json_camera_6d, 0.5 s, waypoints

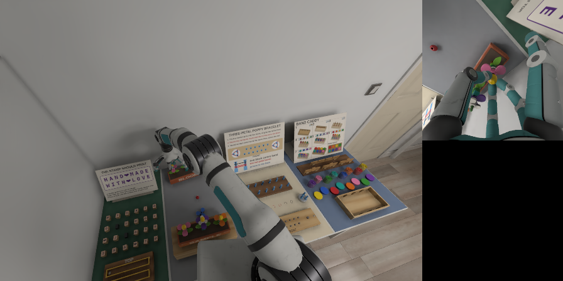R -236 148 1042, 0 69 72, -7 -72 69, 13, tips 0 -15 146, 89 -29 145, 9 12 146, -9 11 147, -89 -29 145. Base. Camera 1009, 0 -69 -73
{"arm": {"position": [-0.236, 0.148, 1.042], "rotation": [-0.998, 0.049, -0.045, -0.067, -0.721, 0.690], "gripper": 0.013, "thumb": [0.000, -0.015, 0.146], "index": [0.089, -0.029, 0.145], "middle": [0.009, 0.012, 0.146], "ring": [-0.009, 0.011, 0.147], "little": [-0.089, -0.029, 0.145]}, "base": [0.000, 0.000, 0.000]}

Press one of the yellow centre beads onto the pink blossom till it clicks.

{"arm": {"position": [-0.236, 0.152, 1.046], "rotation": [-0.997, 0.053, -0.050, -0.073, -0.721, 0.689], "gripper": 0.000, "thumb": [0.000, -0.008, 0.143], "index": [0.090, -0.029, 0.145], "middle": [0.004, 0.006, 0.143], "ring": [-0.004, 0.006, 0.143], "little": [-0.090, -0.029, 0.145]}, "base": [0.000, 0.000, 0.000]}
